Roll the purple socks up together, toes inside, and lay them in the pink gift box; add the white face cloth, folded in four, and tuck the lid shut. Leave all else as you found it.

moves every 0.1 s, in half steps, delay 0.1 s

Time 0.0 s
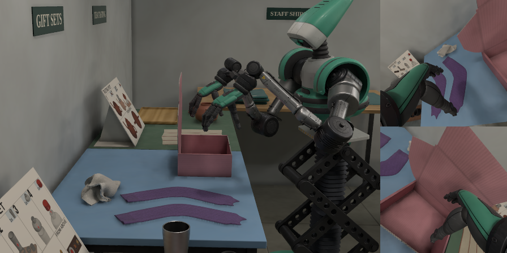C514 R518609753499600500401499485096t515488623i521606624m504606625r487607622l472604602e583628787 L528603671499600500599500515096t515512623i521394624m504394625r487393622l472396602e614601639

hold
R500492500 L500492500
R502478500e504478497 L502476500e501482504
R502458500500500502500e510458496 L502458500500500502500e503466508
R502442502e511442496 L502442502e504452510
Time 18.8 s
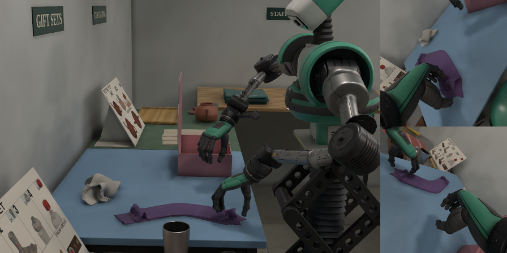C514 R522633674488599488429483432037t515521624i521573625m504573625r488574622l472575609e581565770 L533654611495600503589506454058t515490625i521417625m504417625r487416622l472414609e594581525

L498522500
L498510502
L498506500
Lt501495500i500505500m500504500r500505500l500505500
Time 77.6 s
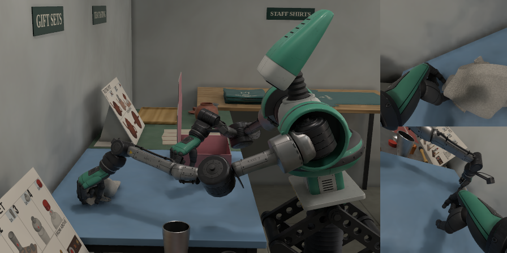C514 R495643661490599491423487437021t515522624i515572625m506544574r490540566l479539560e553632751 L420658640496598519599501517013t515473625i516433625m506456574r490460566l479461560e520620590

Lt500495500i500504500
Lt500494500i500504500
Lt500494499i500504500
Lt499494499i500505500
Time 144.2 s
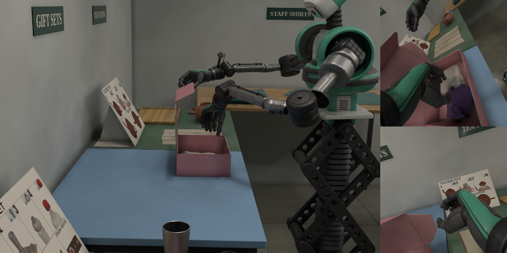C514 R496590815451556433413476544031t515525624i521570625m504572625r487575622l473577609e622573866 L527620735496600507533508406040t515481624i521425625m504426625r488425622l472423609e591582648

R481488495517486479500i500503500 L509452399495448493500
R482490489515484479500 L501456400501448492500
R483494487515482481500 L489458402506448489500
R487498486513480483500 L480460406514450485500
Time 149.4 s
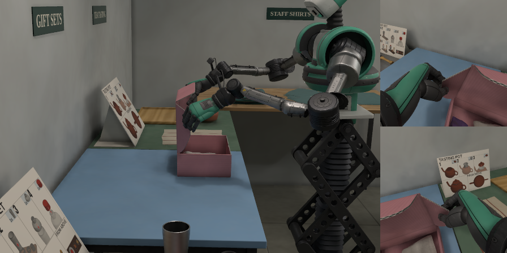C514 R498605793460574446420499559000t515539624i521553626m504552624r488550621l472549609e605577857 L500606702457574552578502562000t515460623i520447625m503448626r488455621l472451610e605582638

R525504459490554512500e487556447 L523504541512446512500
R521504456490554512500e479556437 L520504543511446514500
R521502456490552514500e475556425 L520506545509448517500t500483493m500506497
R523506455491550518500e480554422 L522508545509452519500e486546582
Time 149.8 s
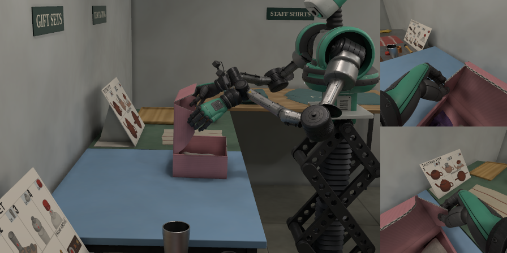C514 R502605786436566461447499585000t517539624i524552626m505552623r488551621l472549609e604588848 L503607709435566536550501587000t517461624i521446625m504450625r488453622l472451610e604594650

R528514461492546522500e492548428 L530514542510456521500e496538572
R542530472491534528500e519540456 L544530529511468527500e522532543
R558546484489522532500i495485493m500497499r500499500e544536486 L560546518511480531500e547530514
R566562493491512532500 L566562509509488531500t498483493i499512495m501505498e558526494
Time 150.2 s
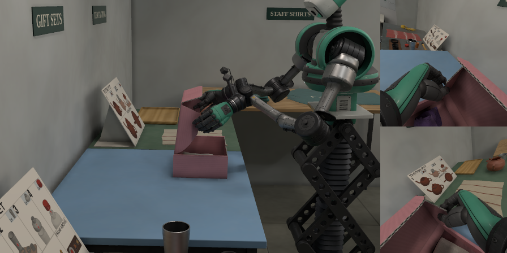C514 R508609781418553477472499596000t517539624i524552626m505551623r488550621l472549609e603597835 L509611714417553520524501597000t517461624i521446625m503450625r488452622l472451610e604602663

R564572497493510528500e566536495 L566570507507492529500e556522494
R555584501495508519500i500486495r501497499e572540481 L557582502504492522500e553520501
R547588500496508513500e572540471 L547584502503494516500e558526516
R529562501499506506500e549526475 L529558503e544520519
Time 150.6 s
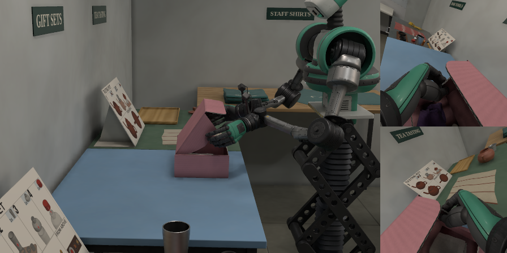C514 R520621781409536480479500598000t516539624i520552626m505552624r488551622l472549609e615604834 L521624714408536515516501599000t516461624i521446625m504450625r488452622l472451610e615607663

R512532500
hold
L498502502500500498500
Rt499519493r500499499
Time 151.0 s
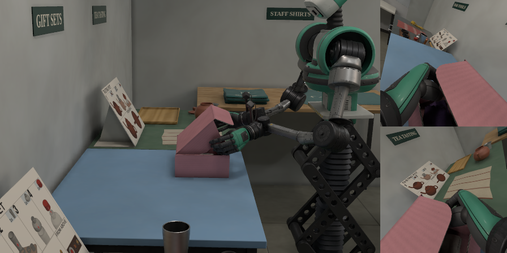C514 R522626781407533482481500598000t517538624i521551626m505552624r488550622l472549609e622608832 L523629714407534514516501599000t516461624i521446625m504450625r488452622l472451610e620609665

hold
Lt499485495i499509497
R498506498502504498500t499517493i499489495 L500498500t500494498i500504499m500502499
R499506496502510498500t499516494i499489496 L500496498t500501500i500499500m500499500
R499506494500514498500t499515494r500499500 L499496494r500499500l500499500
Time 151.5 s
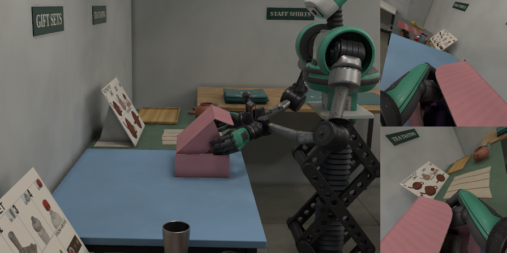C514 R522626781407533484483500599000t517539624i521552626m505552624r488550621l472549609e622608831 L523629714407534514515501599000t516462624i521446625m504449626r488452622l472451610e620610665

R499506494500514498500 L499496494t500501500i500498500m500498500r500497500l500497500
R499504494502514498500t498514495r500499500 L499494494t500502500i500498500m500498500r500497500l500496500
R499504494501514496500i500490496m500497498e497514462 L501494494t500501500i500500499m500500499r500498500l500498500
R499504494501510496500t499513495 L520488488t500506500i500494500m500492500r500492500l499493500
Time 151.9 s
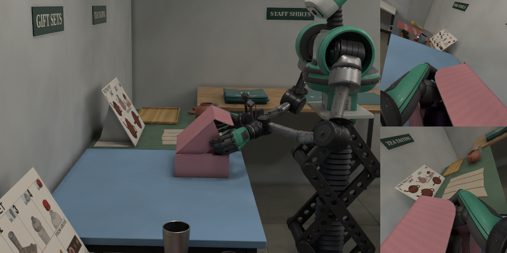C514 R522626781406533493493500600000t516538624i520551626m505552624r487551622l472549609e621610826 L523628713407534514516501599005t515464624i521443625m504446626r488450622l473447609e620609664

R499506496500506498500 L545482480t500512500i500486500m500486499r500484500l500482500
L555476464497504496500t500517500i500479499m501479498r500480501l500479500
Ri499493497m500498499 L548478449492510491500t500518500i500481500m501478498r500481500l501483500
L526482428485520482500t500518500i500484500m500481500r500482500l499481500e521438399
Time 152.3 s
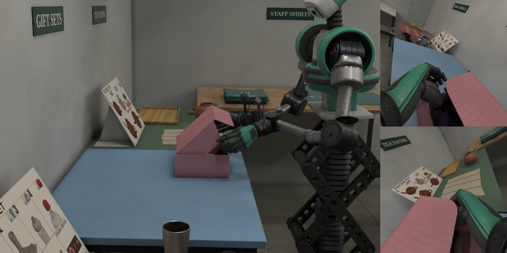C514 R522627781406533497497501600000t516537624i522549625m504551623r488551622l472549609e621611822 L532624708408536516517502598035t515478624i521426625m504428625r488432623l472429610e625608658

L507482413477530474500t500515500i500489501m500487501r500487500l500485500e508410383
L488468421472536468500t500508500m500494501r500488499e495394387
L478452443470538465500l501496499e484394409
L469432471470538465500t500501500e469406436
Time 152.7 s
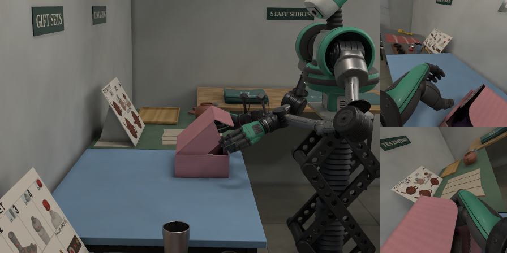C514 R522627781406533497497500600000t516537624i522550625m504551624r488551622l472549609e621611822 L533620694421555527539511591066t515494624i521413626m504412625r488414622l472411609e628592637

L462418494468538465500e458424458
L462416515470538465500
L464420528470540465500
L471434546470540465500
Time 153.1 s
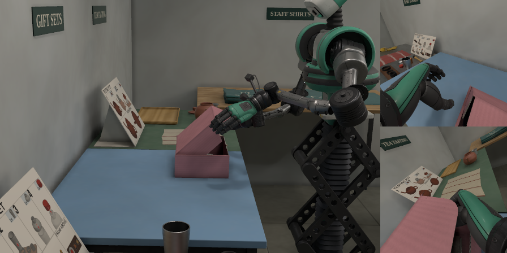C514 R522627781406534497497500600000t516537624i522550625m504551624r488551622l472549609e621611822 L527605693445578530565517574067t515494624i521412626m504412625r488412621l473410609e621576627

L478446563470540465500
L484460584470540465500
L489470599470540465500e385516585
L495478612472538466500e385506597
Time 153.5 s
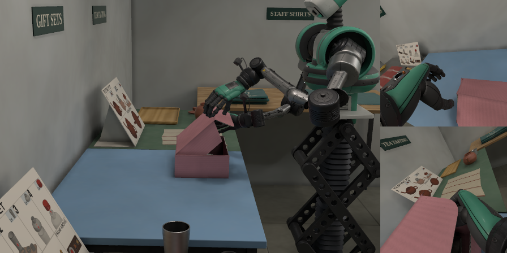C514 R522627781406534497497500600000t516537624i522550625m504551624r488551622l472549609e621611822 L524596707474594524586511550067t515495624i521412626m504412625r488412621l473410609e604579635

L498484616473534470500
L498488618477528475500
L498492618482524481500
L500498618487520484500
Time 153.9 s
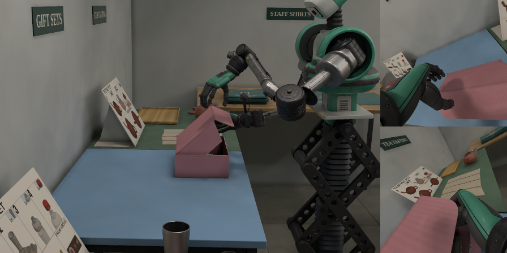C514 R522627781406534497497500600000t516537624i522550625m504551624r488551622l472549609e621611822 L525593729498600510596500529067t515495624i521412626m504412625r488412621l473410609e583579656

L502502615490516488500e451482606
Rt498515495i498494498r500498499 L500508606490510492500e464482596
L500516593493508493500e473478580
L500530569495506495500e484480549
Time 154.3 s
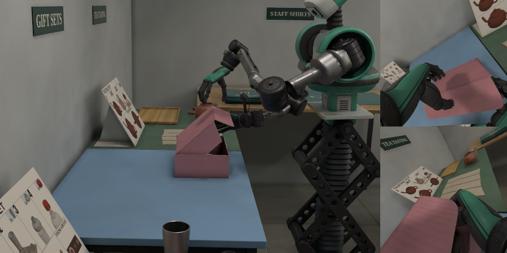C514 R522627780406534497497500600000t516537624i521550626m504551624r487550622l472549609e621611822 L525594751507600501598493519067t515495624i521412626m504412625r488412621l473410609e572576677

L499542543499504496500e489482520
L499556518e495490497
L501562504e502504489
L500544500
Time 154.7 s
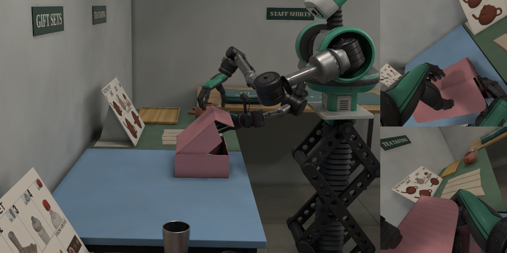C514 R522627780406534497497500600000t516538624i520551626m504552624r487551622l472549609e621611821 L525603759510600500598491517067t515495624i521412626m504412625r488412621l473410609e569572684

L500520500
L500502500
hold
hold
Rt499509497i500496498m500498499
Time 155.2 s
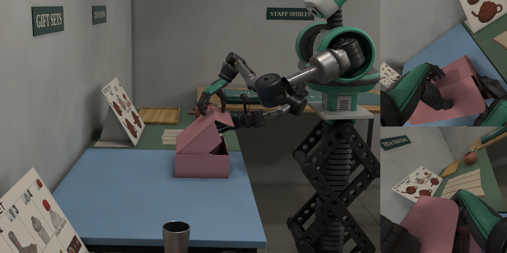C514 R522627780406534497497500600000t516538624i520551626m504552624r487551622l472549609e621611822 L525607759509600500598491517067t515495624i521412626m504412625r488412621l473410609e570574683

Rt500501500i500499500m500499500r500499500
Rt500499500i500501500m500501500r500501500l500501500
Rt500499500i500502501m500502500r500502500l500502500
Rt500499500i500504501m500503500r500503500l500503500
Rt500498500i500505501m500503500r500504500l500503500
Rt500493499i500512499m500508500r500508500l500511500 L500500500
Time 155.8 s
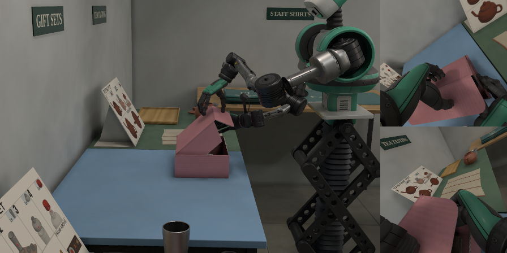C514 R522627781406534497497500600003t516535625i520551626m504554624r487553622l472552609e621611822 L525607759509600500598491517067t515495624i521412626m504412625r488412621l473410609e570574682

Rt499488499i500522499m500514501r500513500l499517500
Rt499487499m500515501r500516500l499518500
Rt500493500i500511499m500510501r500512500l500512500
Ri501502500l501507500
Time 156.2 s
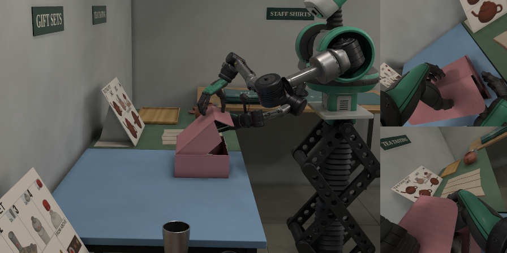C514 R522627781406534497497500600033t515523624i520572625m504569625r487568622l471570610e621611822 L525607759509600500598491517067t515494624i521412626m504412625r488412621l473410609e570574682

hold
hold
Rm500501500 Lt500499500
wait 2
R511496502t500495500i500505500m500505500r500505500l500505500e514504502
R536486508t500490500i500511500m500510500r500511500l501509500e541508505
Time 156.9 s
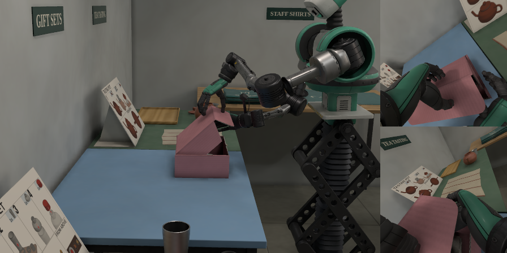C514 R522627781406534497497500600035t515522624i521572625m504572625r487572622l472574610e621611822 L525607759509600500598491517067t515494624i521412626m504412625r488412621l473410609e570574683

R555480515502496498500t500485500i500515500m500514500r500514500l501512500e556504521
R556478521508490497500r500511500
R541484525513480494500i500505500
R522492531521468490500l500503499
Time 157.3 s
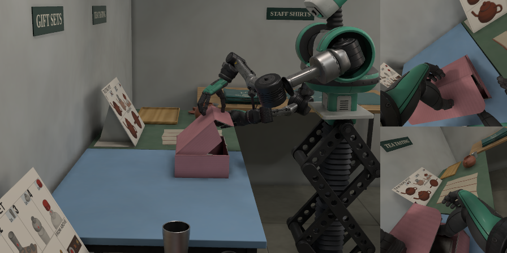C514 R532623784407536494492497600064t515507624i521587625m504586625r487587622l473587610e629611826 L525607759509600500598491517067t515494624i521412626m504412625r488412621l473410609e570574683

R506498535526458487500
R498498537530452487500
R496498535530450485500e500420606 Lt500501500
R496498535532450484500
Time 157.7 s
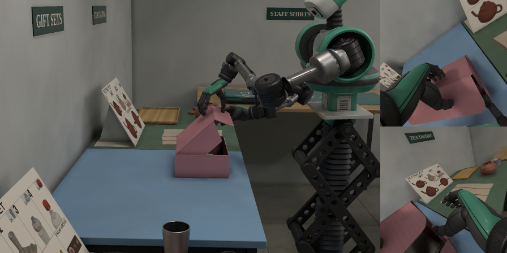C514 R534623790415546475463481591066t515506624i521587625m504587625r487588622l473590609e633602844 L525607759510600500598491517067t515494624i521412626m504412625r488412621l473410609e570574682

R492496534532450484500
R487496533532452486500
R481494532531452489500
R476496528533450490500 Lt500499500
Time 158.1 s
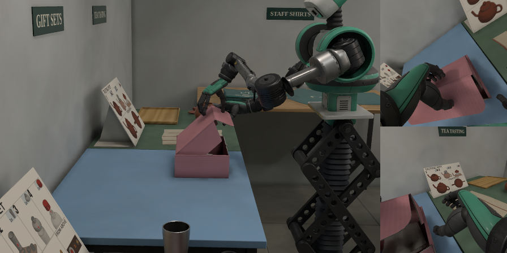C514 R532623796431561461433468567066t515506624i521587625m504587625r487588622l473590609e632584862 L525607759509600500598491517067t515495624i521412626m504412625r488412621l473410609e570574682

R468492526533450492500
R463492523534450494500
R457492522532448495500
R455492520532448495500e471456511
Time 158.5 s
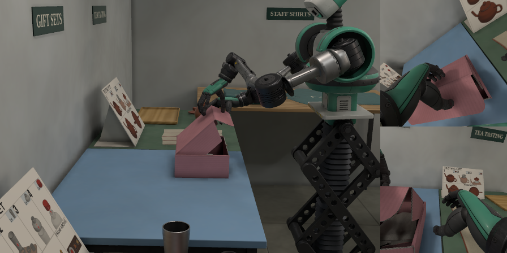C514 R526623800449574456414460531066t515506624i521587625m504587625r487588622l473590609e630570869 L525607759509600500598491517067t515494624i521412626m504412625r488412621l473410609e570574682

R456492518530452497500e465462506
R462492513526460500500
R467496508522466500500
R470496503520468501500
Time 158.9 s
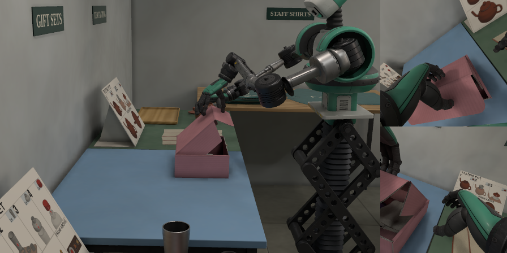C514 R519622803464584458409459495066t515506624i521587625m504587625r487588622l473590609e623562871 L525607759509600500598491517067t515494624i521412626m504412625r488412621l473410609e570574683

R470498501518470501500
R470498501517474503500
R472498501515476504500
R471500499517474503500 Lt500500501
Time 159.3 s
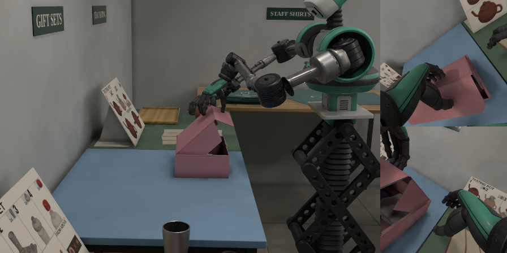C514 R513622804471588463413459473066t515506624i521587625m504587625r487588622l473590609e614556870 L525607759509600500598491517067t515494624i521412626m504412625r488412621l473410609e570574683

R459500499521464504500
R449504497528454507500e400422448
R440504496532450509500e404448439
R441510488532450511500e418484439
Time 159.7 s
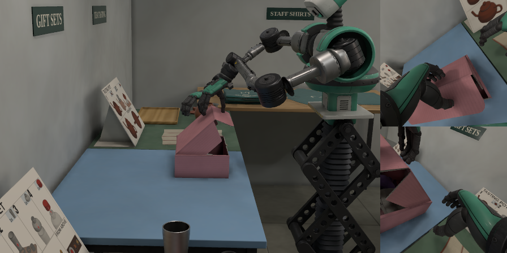C514 R505622803475592469426462445066t515506624i521587625m504587625r487588622l473590609e598542863 L525607759509600500598491517067t515494625i521412626m504412625r488412621l473410609e570574683

R441514478529450513500e431508439 Lt500499499
R444518467527448518500e436526436
R446524457526448520500e439542431
R447528450522450523500e442548423
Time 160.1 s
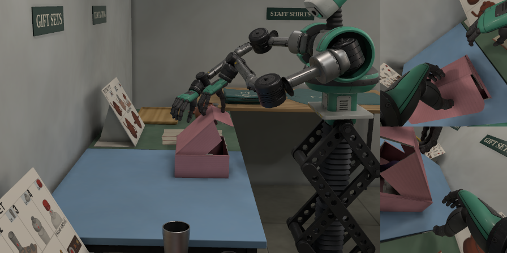C514 R493625799475595480455470416066t515506624i521587625m504587625r487588622l473590609e583542850 L525607759509600500598491517067t515494624i521412626m504412625r488412621l473410609e570574683

R448532444520452523500
R451534439518454523500
R461534438514462520500
R471536438511472514500
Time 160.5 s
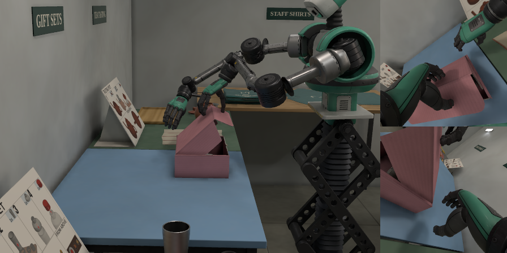C514 R483632787467593483490478403066t515506624i521587625m504587625r487588622l473590609e572553832 L525607759509600500598491517067t515494624i521412626m504412625r488412621l473410609e570574683

R483534438506486509500
R495534434503494506500
R502532439
R506530442
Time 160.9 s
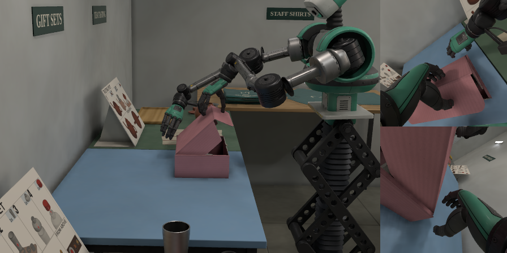C514 R480639774463591482501481402066t515506624i521587625m504587625r487588622l473590609e569563816 L525607759510600500598491517067t515494624i521412626m504412625r488412621l473410609e570574683

R510522452
R514514461
R511506480
hold
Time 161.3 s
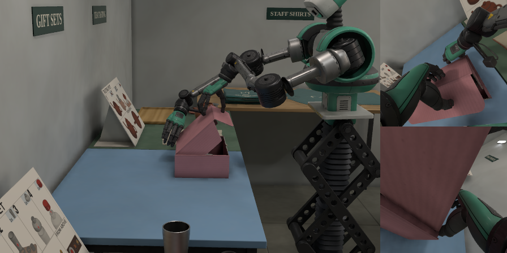C514 R482643765463591483500481402066t515506624i521587625m504587625r487588622l473590609e569565812 L525607759510600500598491517067t515494624i521412626m504412625r488412621l473410609e570574683

Lt500500501
hold
Rt501501500
Lt501500500
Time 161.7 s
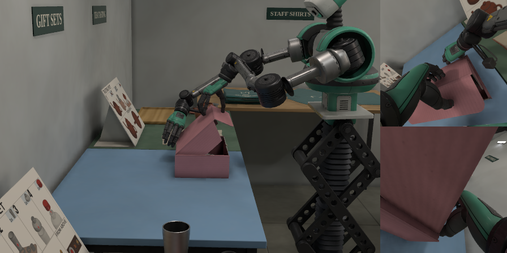C514 R483643764463591482500481402066t514506624i521587625m504587625r487588622l473590609e569565813 L525607759510600500598491517067t515494625i521412626m504412625r488412621l473410609e570574683

L500502498498502502500
L501506496499504508500
L503514493500504514500
L505524493500504522500t500499500
L503534495500502526500
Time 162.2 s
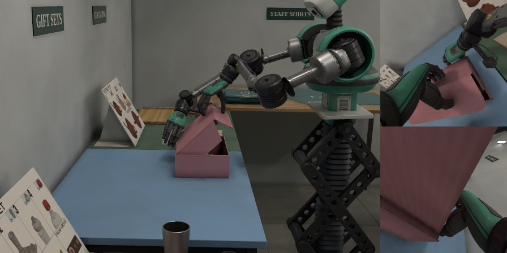C514 R483643765463591482500481402066t515506624i521587625m504587625r487588622l473590609e569565813 L525608759505600500599495515068t516495625i521412626m504412625r488412621l473410609e571574681

Ri499501500 L502540498501502528500t499500500
Rt501500501 L500544500500500524500t499494500i500503500m500502500r500505500l500505500
L498542500499500520500t499493500
Rt502500501i501500500 L494540499499500518500t500492500i500503500m500502500r500505500
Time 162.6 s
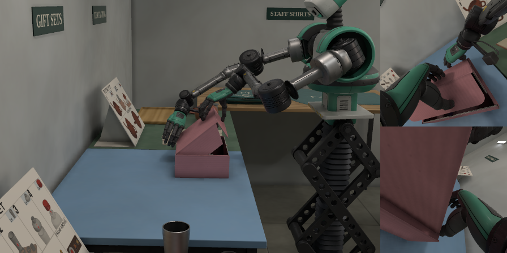C514 R483643765463591482500481402066t514506624i520588625m504587625r487588622l473590609e569565813 L525615758487599500598512514068t516496625i521413626m504413625r488413621l473412609e573578677

Rt502500500 L493538497500500514500m500502500r500501500l499501500
Rt501505500i501497500m500499500 L493532497500500510500r500501500
Rt501511499i500494500m500497500 L495520497l500501500
Rt501514499i500492500m500496500 Lt500496500m499500500
